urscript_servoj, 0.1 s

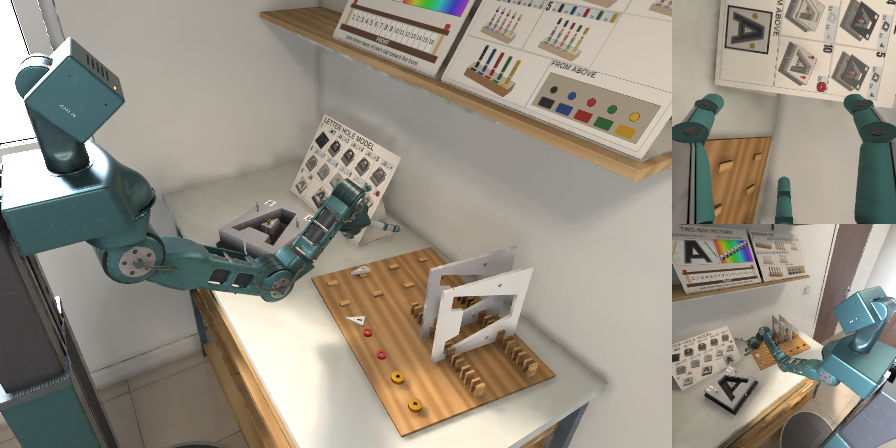R joints -6 48 84 29 -111 19, 715 153 978, 80 35 -49, 59 -32 74, 148, tips 0 -84 153, 72 42 153, -72 42 152. Torso joints 564. Base. Camera 55 -792 1713, 42 72 -55, 87 -50 1
servoj([-0.0991, 0.8315, 1.4665, 0.5074, -1.9351, 0.3276])
rq_move(0)
set_thumb([0.000, -0.084, 0.153])
set_index([0.072, 0.042, 0.153])
set_middle([-0.072, 0.042, 0.152])
set_torso([0.564])
set_base([0.000, 0.000, 0.0000])

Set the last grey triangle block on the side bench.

servoj([-0.1039, 0.8620, 1.4042, 0.5248, -1.9399, 0.4738])
rq_move(28)
set_thumb([0.000, -0.072, 0.153])
set_index([0.064, 0.037, 0.153])
set_middle([-0.063, 0.036, 0.152])
set_base([0.000, 0.000, -0.0001])
